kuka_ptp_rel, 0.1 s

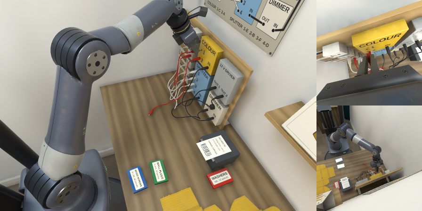R joints -34 39 45 -20 68 36, 636 306 311, 57 0 -82, 1 -100 0, 11. Torso joints 429. Base. Camera 267 -258 719, 24 61 -76, 94 -33 2

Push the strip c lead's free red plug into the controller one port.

PTP_REL {A1 0.18, A2 0.42, A3 -0.67, A4 0.13, A5 0.17, A6 -0.27}
GRIP(0.2)
